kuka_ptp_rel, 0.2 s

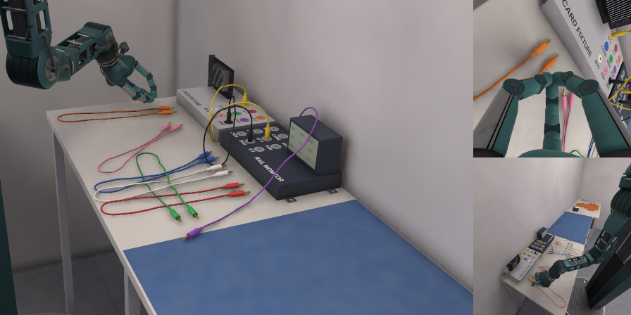R joints -22 -1 98 4 -57 99, 502 82 59, 61 -39 -69, -17 -92 36, 0, tips 0 -8 153, 7 4 154, -7 4 154. Torso joints 779. Base. Camera -589 -1072 677, 71 54 -45, 63 -77 6

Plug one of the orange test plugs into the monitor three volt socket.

PTP_REL {A1 1.45, A2 1.08, A3 -2.24, A4 1.19, A5 1.01, A6 -1.83}
SET_thumb({thumb_x 0.0, thumb_y -2.1, thumb_z 0.3})
SET_index({index_x 2.3, index_y 1.4, index_z 0.4})
SET_middle({middle_x -2.5, middle_y 1.5, middle_z 0.3})
